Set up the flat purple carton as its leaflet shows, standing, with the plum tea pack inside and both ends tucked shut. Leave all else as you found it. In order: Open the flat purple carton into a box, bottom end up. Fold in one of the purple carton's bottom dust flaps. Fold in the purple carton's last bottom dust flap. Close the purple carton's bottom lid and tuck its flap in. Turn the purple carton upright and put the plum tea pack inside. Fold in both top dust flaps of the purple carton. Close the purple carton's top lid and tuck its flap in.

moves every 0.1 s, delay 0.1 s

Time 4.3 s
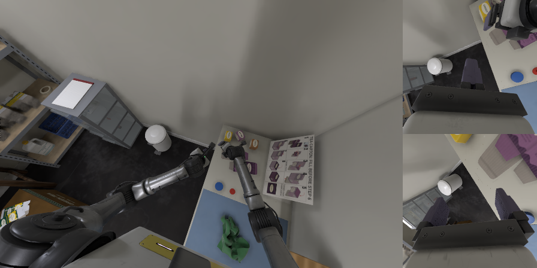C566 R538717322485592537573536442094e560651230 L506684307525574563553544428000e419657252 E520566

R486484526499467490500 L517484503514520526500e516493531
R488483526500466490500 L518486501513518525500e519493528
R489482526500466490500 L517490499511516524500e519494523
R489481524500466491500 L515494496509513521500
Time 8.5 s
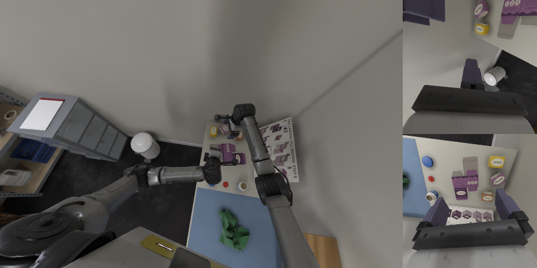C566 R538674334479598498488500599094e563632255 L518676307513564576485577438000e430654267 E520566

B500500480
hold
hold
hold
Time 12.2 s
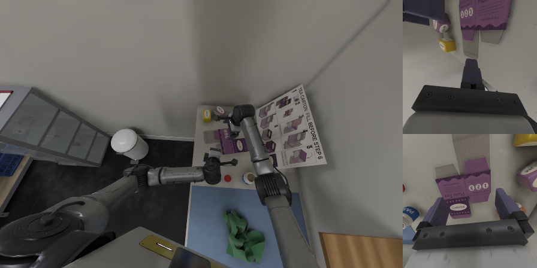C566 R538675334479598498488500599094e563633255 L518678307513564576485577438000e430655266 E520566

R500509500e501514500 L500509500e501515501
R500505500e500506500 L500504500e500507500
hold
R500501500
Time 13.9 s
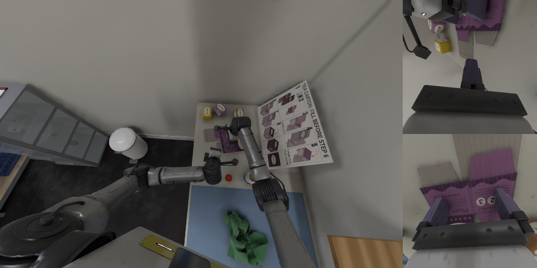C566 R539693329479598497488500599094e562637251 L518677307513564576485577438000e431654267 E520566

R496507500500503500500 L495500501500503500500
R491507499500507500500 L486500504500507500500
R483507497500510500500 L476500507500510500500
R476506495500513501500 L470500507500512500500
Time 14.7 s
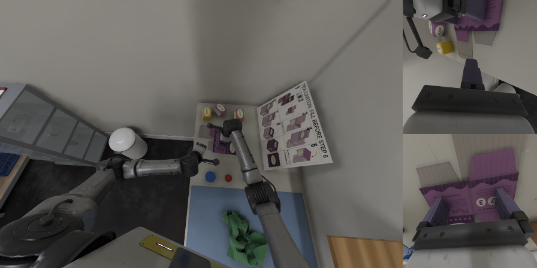C566 R528694329481598504517499599094e556640248 L501677312535564569468577445000e406646273 E520566

R478507493499513502500 L474500509499513500500
R481507494499511501500 L479500507500510500500
R486504495500508501500 L488501504500507500500
R492500495500504501500 L499503501
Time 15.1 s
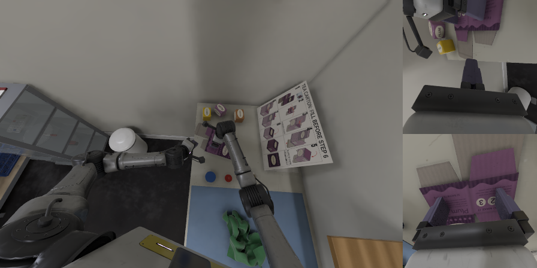C566 R520693328481598508535499594094e550643245 L491676317547564560458577451000e389634278 E520566

R500485500496501498500 L507505500
R508462509492500493500 L512505500
R513451519491499490500 L511504503
R515457524490499489500 L508503503
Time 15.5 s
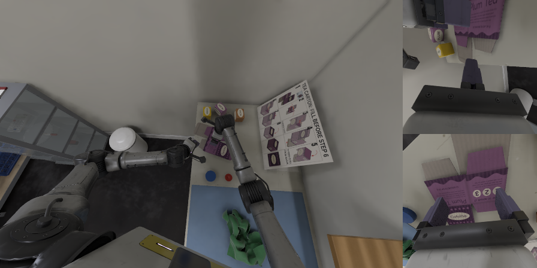C566 R522683330488599500536504593094e550640249 L494678317548564560458577452000e392635278 E520566

R511472518493500492500 L505503500
R505488508497500497500
hold
hold
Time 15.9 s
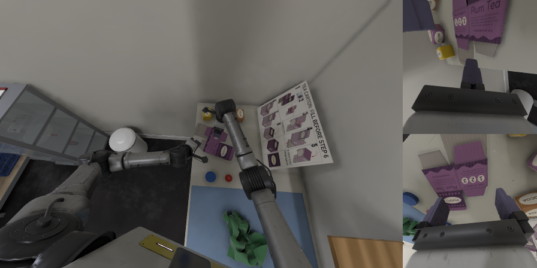C566 R526673336497600492536509593094e549628261 L496679317548564560458577451000e394637278 E520566

R500504500 L500503501
R500522501 L504521507
R500541500 L507538511e515510499
R500543499 L506534507
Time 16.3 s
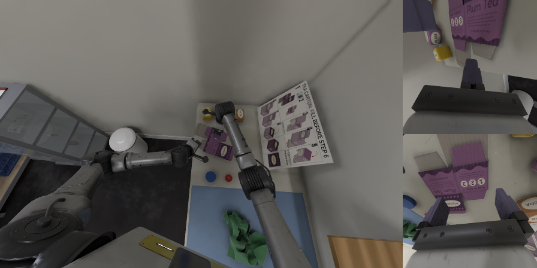C566 R525680336497600492536509593094e548629261 L497685319547564560458577451000e396638278 E520566

R500535500 L502520502
R499523501 L499512500
R499514500 L499509500
R499506498
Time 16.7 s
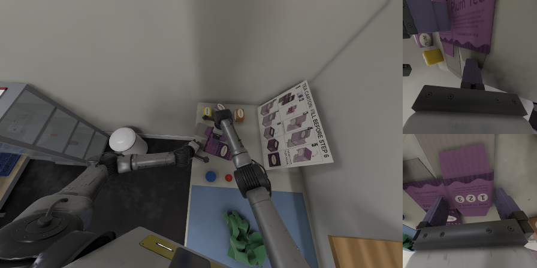C566 R525693336497600492536509593094e544627262 L498694321548564560458577452000e399641277 E520566

R499502496 L500505500
R499501494500501500500
R499501495
R499501496 L500505500500500501500
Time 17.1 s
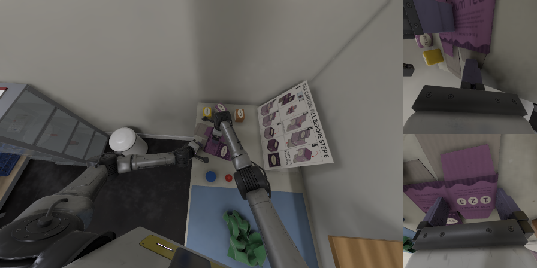C566 R525694334497600492537508593094e544629260 L498694320548564560458577452000e399641276 E520566

R499500497
R499496497498499500500
R498491496497499501500
R498488496496500502500
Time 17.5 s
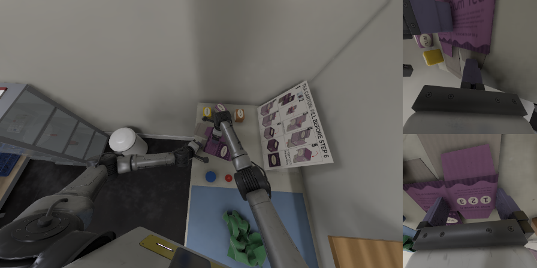C566 R525692334497600491536510593094e545629260 L498694320548564560458577452000e399641276 E520566

R498486495495500502500
R497484494495499502500
R497484493495499502500
R496485491496500502500
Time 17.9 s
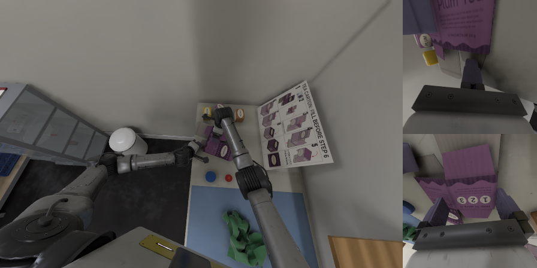C566 R524685333494599485536516592094e546629261 L498694320548564560458577452000e399641276 E520566

R496486490497500502500
R497487490
R497488490
R496490489
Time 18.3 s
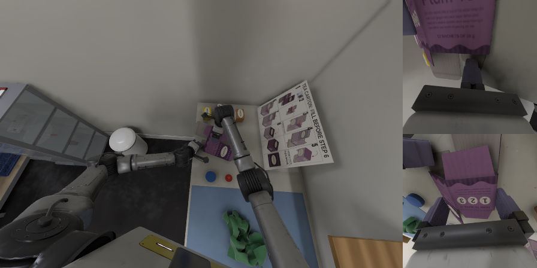C566 R523679329493598483536519591094e547632258 L498694321548564560458577452000e399641276 E520566

R496491489500500502500
R495491488500500503500
R495491487499500504500
R494492485498501504500
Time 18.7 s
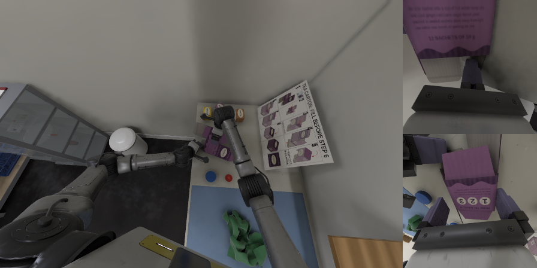C566 R521675324489598483535520591094e549636254 L498694321548564560458577452000e399641276 E520566

R494493485498501504500
R494495485499501503500e504508490
R494498485499500503500e508506492
R496505488
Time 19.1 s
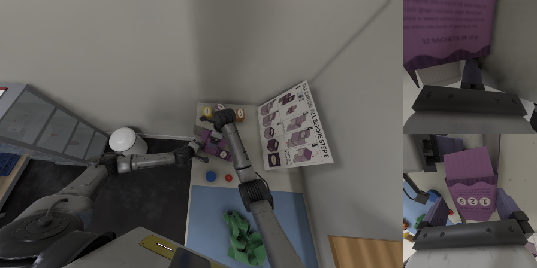C566 R518673318484597482536523591094e549639250 L498694321548564560458577452000e399641276 E520566

R498513493
R498517495500500500500
R499516496501500499500
R500510498
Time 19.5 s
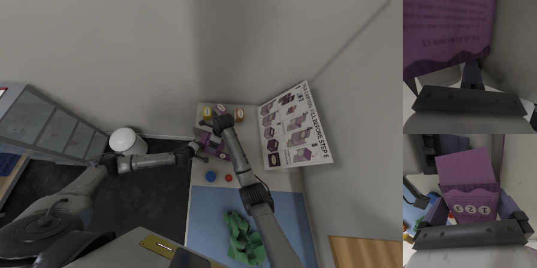C566 R517679315484597482535523591094e551642246 L498694321548563560458577452000e399641276 E520566

hold
hold
hold
R501505501507500497500
R501510502513500495497
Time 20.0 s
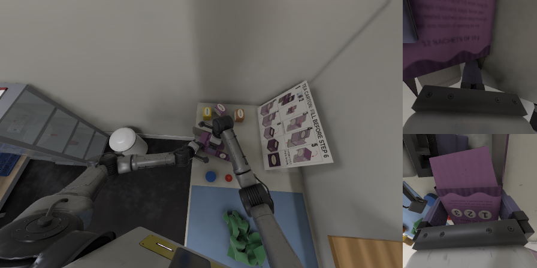C566 R517680315484597484535521591094e551643245 L498694321548564560458577452000e399641276 E520566

R501507501510500497500
hold
R500500500500500500497
hold
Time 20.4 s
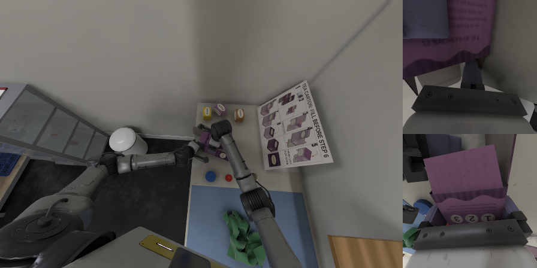C566 R517682316489599495536509593088e552645242 L498694321548563560458577452000e399641276 E520566

R500500500500500500497
hold
R500500500500500500497
hold
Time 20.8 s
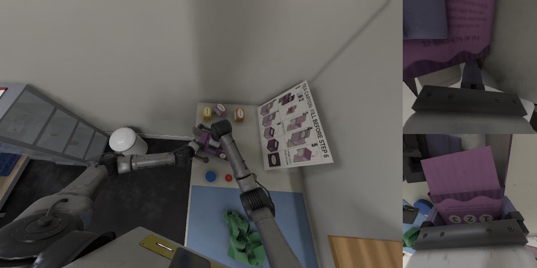C566 R517683316489599495536509593086e552645242 L498694321548563560458577452000e399641276 E520566

hold
R500500500501500500500 L499503499
R500502498503500499500 L495495496
R499504497505500498500 L489485491
R499507497506500498500 L480474486
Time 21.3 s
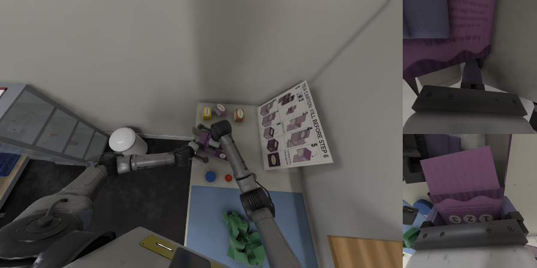C566 R517682316489599496536507593085e552645242 L497693320548564560458577452000e398641276 E520566

R500508497507500498500 L476470483
L481476487
R501505499502500499500 L489486492
L496494497
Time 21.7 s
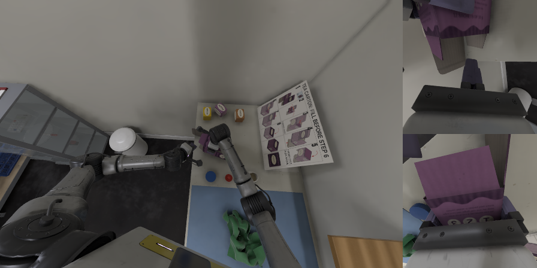C566 R516684315491600504536500593085e553647239 L489682314547564560458577452000e388635275 E520566

hold
hold
R509496499501500501500 L495491503494496496540
R517486498503501504500 L489481506488492491540
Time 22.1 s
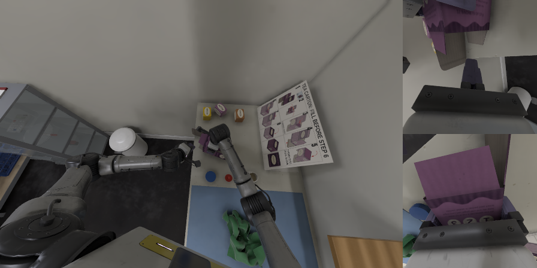C566 R516684315491600504536500593085e553647239 L488680313548564560458577452000e386634275 E520566

R520474498508502512500 L486473510483489488540
R519467498512504522500 L487468513480486487540
R518461496514505528500 L490462515477483486540
R516455496515505530500 L493459516475481485540
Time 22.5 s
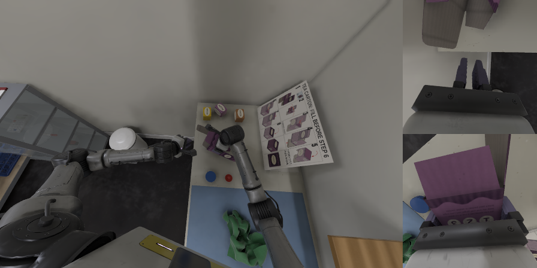C566 R525671314469593518541497591085e562651228 L482667318549571550484564425023e379625279 E520566

R509451497515504531500 L497458518474480486540
R499451501514504532500e488509483 L502458519474480488540
R484463513514504533500e472508492 L506458519474480489540
R470480525514503533500e462505500 L509459519474479490539
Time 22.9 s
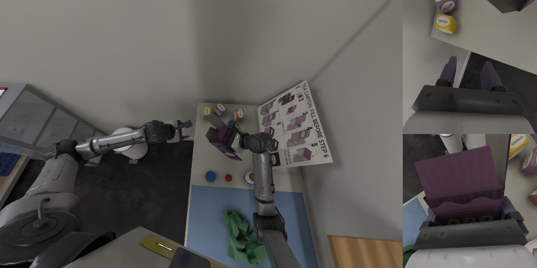C566 R527651313433563539549498587085e558655221 L481648326551578536521530407059e380619287 E520566

R468498531512502532500e460502505 L513461519474478492500
R474510531511502529500 L518462519474478493500e531496527
R481514526510502524500 L525465518474478493500e537496528
R486512520507501519500 L529468516474477495500
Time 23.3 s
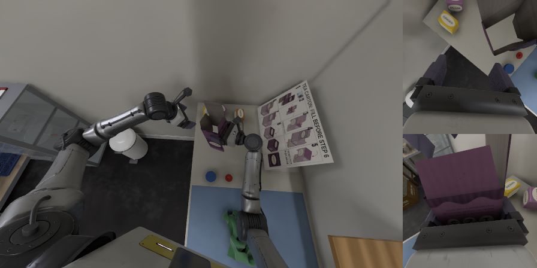C566 R515651326415520549551505586085e543655224 L488631334551583521553489416094e394617298 E520566

R492507511504500511500 L533478512476478497500
L536489507478480498500
L532502500482483498500
R500501499 L524510496486486499500
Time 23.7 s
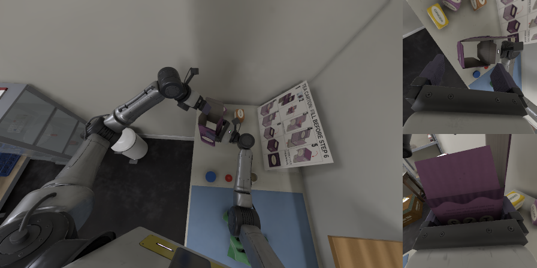C566 R512653330414505550550507586085e540654226 L501623338551586508572463442094e409617305 E520566

L511509497492492500500
hold
L500500500500500500500
L500500500
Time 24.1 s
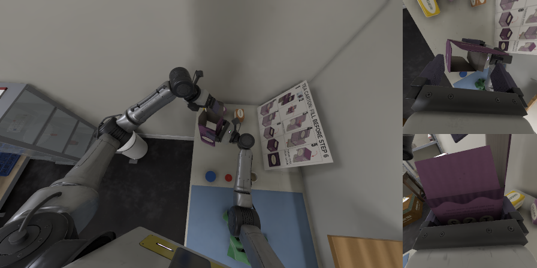C566 R512653330414505550550507586085e540654226 L507625337551586503579455458094e416620305 E520566

L501502500
L501510499
L502518497501500500500
L503519495
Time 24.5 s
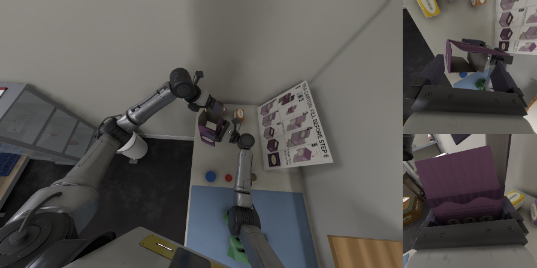C566 R512653330414505550550507586085e540654226 L507628337550586503579455458094e416621304 E520566

L505513495
L510508494
L515505492
L515506491
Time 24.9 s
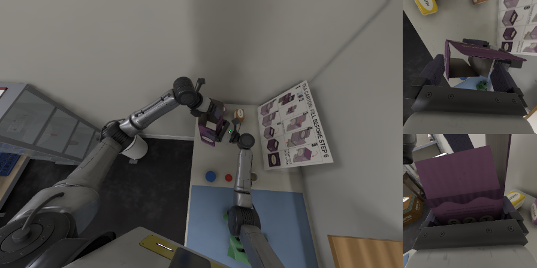C566 R512653330414505550550507586085e540654226 L511634335550586504579456457094e418624303 E520566

L513508492
L508513494
L505515496
R498499501 L504512497
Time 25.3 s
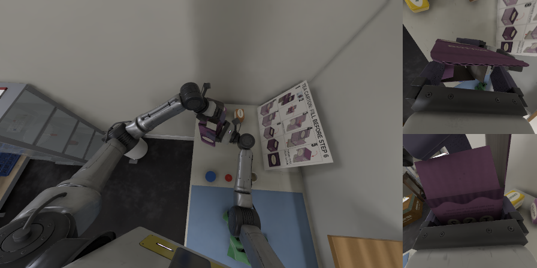C566 R513654330414506550550507586085e540654226 L515638332550586504579456457094e421626301 E520566

L502505499500500501500
L499497500503501507500
L497492502507501512500
L493494506509501515500
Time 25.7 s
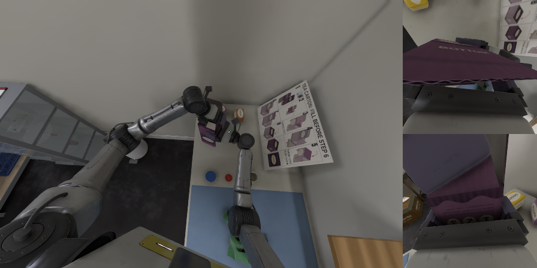C566 R512653330414505550550507586085e540654226 L516639331546589505581461456094e422626302 E520566

L487498508509501515500
L484502509506501511500
L484504508503500506500
L487508506
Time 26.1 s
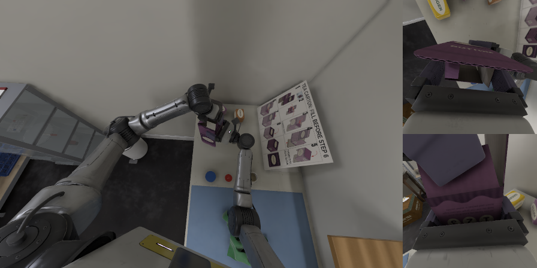C566 R512653330414505550550507586085e540654226 L510638335527595516586484451094e422620306 E520566

L491511504501500501500
L496515502
L499516499
L500512499
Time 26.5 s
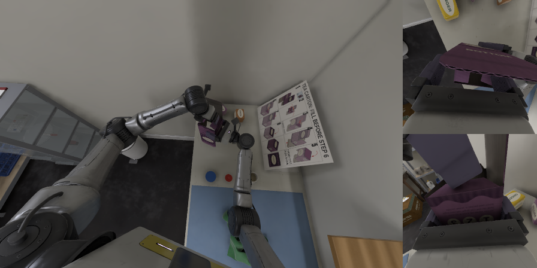C566 R512654330414506550550507586085e540654226 L507643336526595517586485451094e420622305 E520566

L500505500
L500494501
L499484502
L497478504
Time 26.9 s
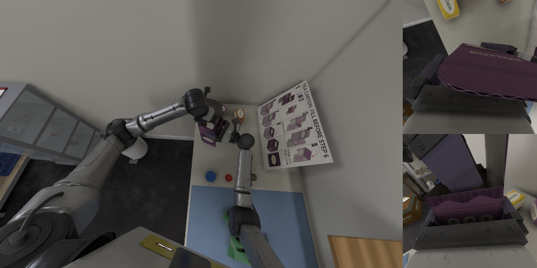C566 R512653330414505550550507586085e540654226 L507644336525595517586486451094e420622305 E520566

L494478505499499499460
L493485504494494493460
L492493502489489487460
L490497502485485483500
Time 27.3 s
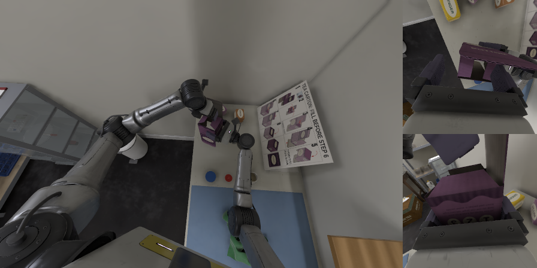C566 R512653330414505550550507586085e540654226 L505636338529594515587480455094e418619306 E520566

L489496503482484481460
L488494504479483481460
L488493505476483481460
L489493506474484482460
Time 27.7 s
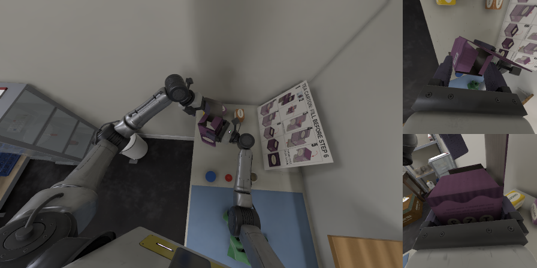C566 R512653330414505550550507586085e540654226 L500634339552585500584448486060e411625300 E520566

L490492507473486484460
L490491508471487485500
L491490509470488486500
L493490510469490487500
